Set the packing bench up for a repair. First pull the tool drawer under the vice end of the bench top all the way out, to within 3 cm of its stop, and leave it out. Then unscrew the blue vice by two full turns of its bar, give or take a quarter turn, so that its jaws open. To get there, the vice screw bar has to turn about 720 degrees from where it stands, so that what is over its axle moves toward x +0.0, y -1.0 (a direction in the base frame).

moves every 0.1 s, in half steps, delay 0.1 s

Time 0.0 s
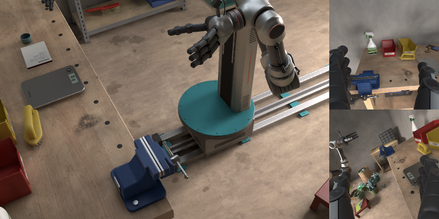C547 R388710603536507407414540470126t500425645i523574647m500574647r477574647e421747709 L503680476409515461463511592126t500576645i523426647m500426647r477426647e587748508

hold
B495500500
B482500500
B467500500
B460501500
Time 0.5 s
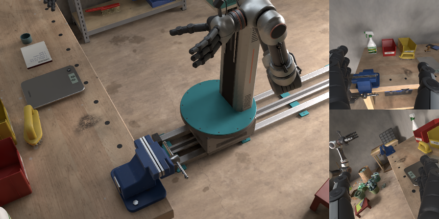C547 R391711604536507407414541470126t500425645i523574647m500574647r477574647e424747711 L506681478409515461463511592126t500576645i523426647m500426647r477426647e590748510

B465501500
B479500500
hold
hold
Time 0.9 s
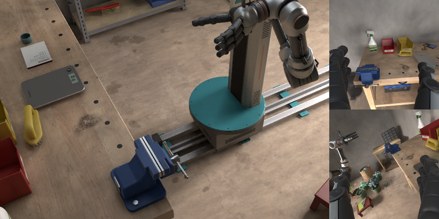C547 R406709611536507407413540470126t500425645i523574647m500574647r477574647e437747717 L521679485409514461462511592126t500576645i523426647m500426647r477426647e603748516

hold
hold
hold
hold
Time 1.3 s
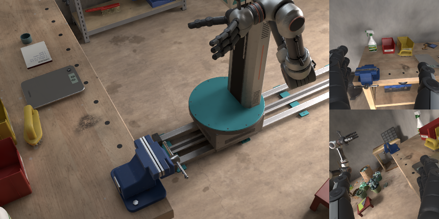C547 R404710610536507407414540470126t500425645i523574647m500574647r477574647e436747717 L519680484409515461463511592126t500576645i523426647m500426647r477426647e602748516

hold
hold
hold
hold
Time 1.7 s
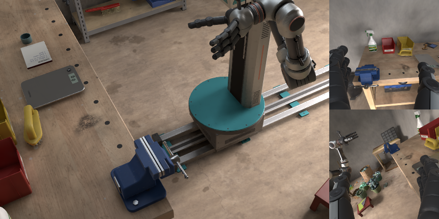C547 R403710610536507407414540470126t500425645i523574647m500574647r477574647e437747717 L519680484409515461463511592126t500576645i523426647m500426647r477426647e602748516

L484514501505496507500t500498500i500501500m500501500r500501500
L464530503513492516500t500494502i500503501m500503501r500503501
L448544505519488525500t500498500i500502500m500502500r500502500
L438552507522486531500t500494500i500507500m500507500r500507500
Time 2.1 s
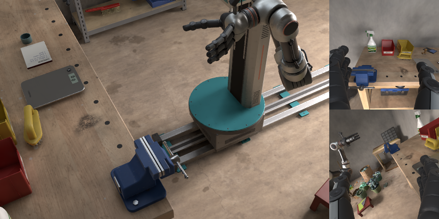C547 R404710610536507407414540470126t500425645i523574647m500574647r477574647e437747717 L514684484410510458458502591126t500573646i523428647m500428647r477428647e600752518

L430562507524484532500t500490499i500511499m500511499r500511499
L426568509526482534500t500490499i500511499m500511499r500511499e423590571
L429572511529484535500t500492499i500511499m500511499r500511499e413594589
L431574513529486535500t500494499i500511500m500511500r500511500
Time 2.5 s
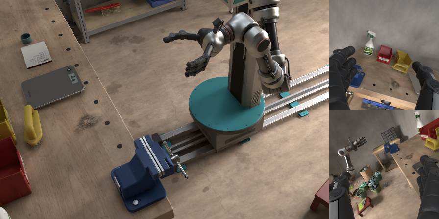C547 R404710610536507407414540470126t500425645i523574647m500574647r477574647e437747717 L498698485415497448450473582105t500563645i523440646m500440646r477440646e588770530

L436580516528488531500t500494499i500506500m500506500r500506500
L442584517528492530500t500493500i500506500m500506500r500506500
L448586518529494527500t500492500i500506500m500506500r500506500
L452588517529496527500t500491500i500506500m500506500r500506500
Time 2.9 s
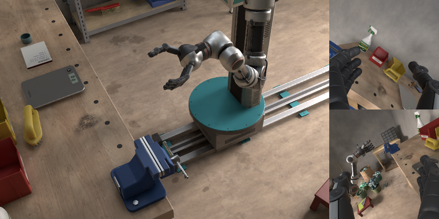C547 R404710610536507407414540470126t500425645i523574647m500574647r477574647e437747717 L485715489421489440455444570089t500556645i523449646m500449646r477449646e571786554

L459590518527500526500t500491500i500506500m500506500r500506500
L463594519527502524500t500491500i500506500m500506500r500506500
L469596520528504521500t500492500i500505500m500505500r500505500
L473596521528508519500t500492500i500505500m500505500r500505500
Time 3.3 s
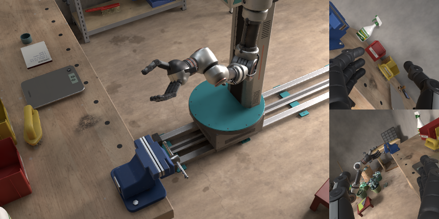C547 R404710610536507407414540470126t500425645i523574647m500574647r477574647e437747717 L476736493423488437467423555072t500546645i523457646m500457646r477457646e566793576

L479596520526510518500t500501500i500502500m500502500r500502500
L484596521524512518500t500494500i500507500m500507500r500507500
L486598523524514518500t500498500i500502500m500502500r500502500
L490598522523514516500t500497500i500501500m500501500r500501500
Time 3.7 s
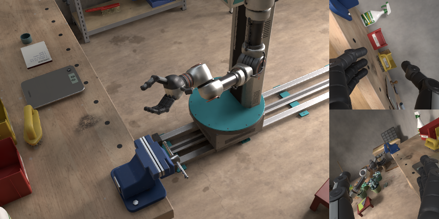C547 R404710610536507407414540470126t500425645i523574647m500574647r477574647e437747717 L471757498420488441483410541062t500542645i523462646m500462646r477462646e575795582

L490598522523514516500t500489499i500505500m500505500r500505500
L489600520523516516500t500499500i500500501m500500501r500500501
L489600518523516516500t500495499i500503500m500503500r500503500
L487598519523514516500t500501500i500501500m500501500r500501500
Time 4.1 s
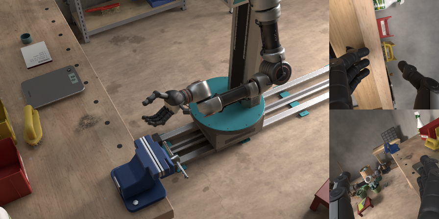C547 R404710610536507407414540470126t500425645i523574647m500574647r477574647e437747717 L469779503415488448499403524055t500536645i523464647m500464647r477464647e596788562

L477594516521514514500
L467588508521512513500t500501500e457486455
L454566494514508508500e440496474
L446542483507506505500e434498482
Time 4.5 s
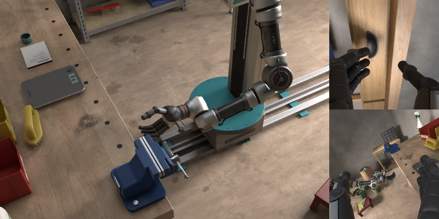C547 R404710610536507407414540470126t500425645i523574647m500574647r477574647e437748717 L463799505412486454511401509054t500536645i523465647m500465647r477465647e593780545

L452524480e443498486
L462514482e460498491
L480504489502500498500e479498496
L493500497e496500499
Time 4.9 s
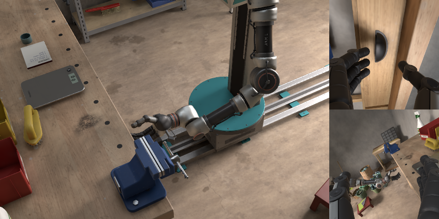C547 R404710610536507407414540470126t500425645i523574647m500574647r477574647e437748717 L453804501412485456513401507054t500537645i523465647m500465647r477465647e581780542

Le502500500
hold
L498500498
L480498491
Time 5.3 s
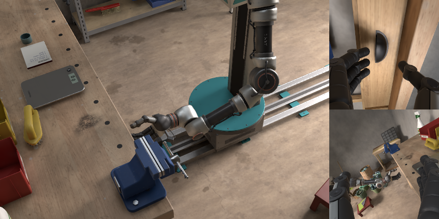C547 R404710610536507407414540470126t500425645i523574647m500574647r477574647e437748717 L453804501411486456513401506054t500537645i523465647m500465647r477465647e580780541

L463496484t500498500i500502500m500502500r500502500
L451498478t500497500
L451500476t500498500i500502500m500502500r500502500
L458500479t500495500i500505500m500505500r500505500
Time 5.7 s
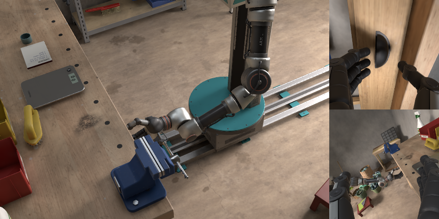C547 R404710610536507407414540470126t500425645i523574647m500574647r477574647e437748717 L445804497412485456513401507051t500535645i523466647m500466647r477466647e572779540

L466500482t500493500i500508500m500508500r500508500
L475498486t500488500i500512500m500512500r500512500
L482496491t500488500i500512500m500512500r500512500
L489492494t500488500i500512500m500512500r500512500
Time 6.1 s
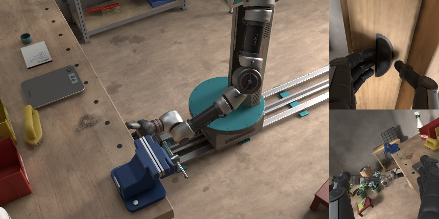C547 R404710610536507407414540470126t500425645i523574647m500574647r477574647e437748717 L438803494411485456513401507034t500527645i523476647m500476647r477476647e563776538

L495492497t500499500i500505500m500505500r500505500
Lt500495498i500501499m500501499r500501499
L500498500t500485494i500506497m500506497r500506497
Lt500474488i500513495m500513495r500513495
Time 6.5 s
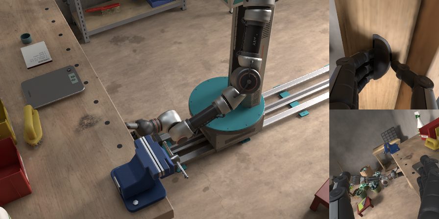C547 R404710610536507407414540470126t500425645i523574647m500574647r477574647e437748717 L437802493411486456513401506020t500521644i523483646m500483646r477483646e562776538

Lt500475489i500513496m500513496r500513496
Lt500479491
Lt500480491
L507504503
L514504508
L527504513
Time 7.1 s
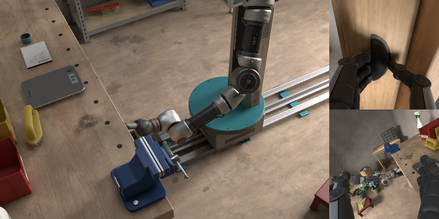C547 R403710610536507407414540470126t500425645i523574647m500574647r477574647e437748717 L436801493412485456513401506010t500515643i523488645m500488645r477488645e562775537

L543504523
L556504528
L570504536
L581504540
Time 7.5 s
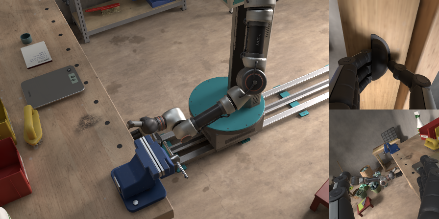C547 R403711610536507407414540470126t500425645i523574647m500574647r477574647e437748717 L442801496412486456513401506010t500515643i523487645m500487645r477488645e569777539

L592504546e596512527
L598504549e601508530
L603504552
L603504552
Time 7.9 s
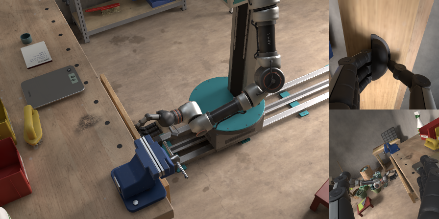C547 R403710610536507407414540470126t500425645i523574647m500574647r477574647e437747717 L460801505412486456513401506010t500515643i523487645m500487645r477487645e588780543

L603504552
L603504552
L603502552
L603502552
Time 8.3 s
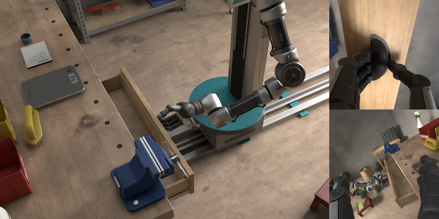C547 R403711610536507407414540470126t500425645i523574647m500574647r477574647e437747717 L480801515412486456513401506010t500515643i523487645m500487645r477487645e609777548

L603502552e586466525
L601502551
L594502548
L583502544
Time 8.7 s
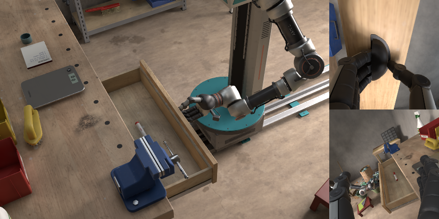C547 R403711610536507407414540470126t500425645i523574647m500574647r477574647e437748717 L501801525411486456512401506010t500515643i523487645m500487645r477487645e626770552

L570502536
L558502530
L547502524
L536502520
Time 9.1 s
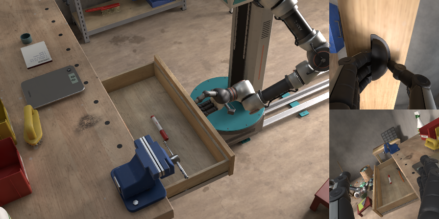C547 R403710610536507407414540470126t500425645i523574647m500574647r477574647e437748717 L515801532411486456513401506010t500515643i523487645m500487645r477487645e636763554

L523502512
hold
hold
L509502506
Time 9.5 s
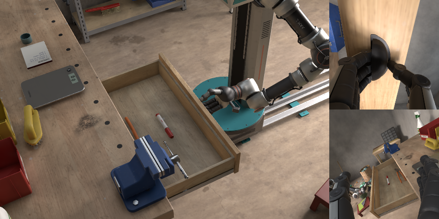C547 R403710610536507407414540470126t500425645i523574647m500574647r477574647e437748717 L519801534412486456513401506010t500515643i523487645m500487645r477487645e638761555

L512502508
L516502509
L518502511
L520502511
L518502511
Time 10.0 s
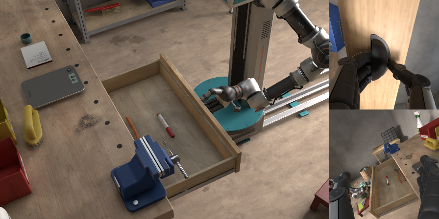C547 R403711610536507407414540470126t500425645i523574647m500574647r477574647e437748717 L520801535412485456513401506010t500515643i523487645m500487645r477487645e639760555

L518502511
L518502511
L518502511
L520502511
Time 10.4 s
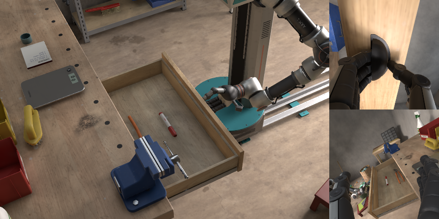C547 R403711610536507407414540470126t500425645i523574647m500574647r477574647e437748717 L522801536412485456513401506010t500515643i523487645m500487645r477487645e640759555

L500500502
hold
hold
hold
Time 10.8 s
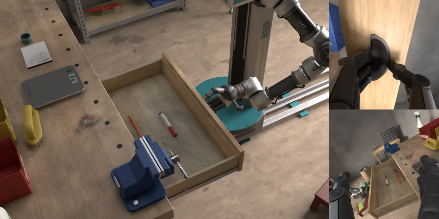C547 R404710610536507407414540470126t500425645i523574647m500574647r477574647e437748717 L522801536411486456513401506009t500515643i523488645m500488645r477488645e640759555

hold
hold
L505502503t500488495i500505498m500505498r500505498
L505504503t500499500i500501500m500501500r500501500
L505506505t500501500i500499500m500499500r500499500
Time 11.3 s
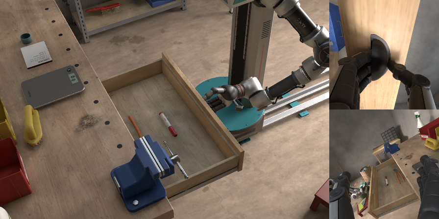C547 R404710610536507407414540470126t500425645i523574647m500574647r477574647e437748717 L522801536411486456513401506009t500515643i523488645m500488645r477488645e640759555

L507508507t500501499i500498500m500498500r500498500
L509510506t500501499i500498500m500498500r500498500
L509510506t500500499i500497500m500497500r500497500
Lt500505499i500490500m500490500r500490500
